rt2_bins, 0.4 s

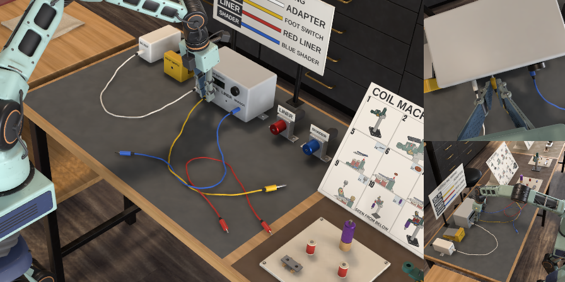R 689 4 52, 24 0 -97, -3 -100 -1, 13. Base. Camera -510 -1113 1175, 58 53 -62, 70 -72 5

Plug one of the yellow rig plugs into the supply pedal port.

0 135 127 129 127 128 128 255 128 128 128
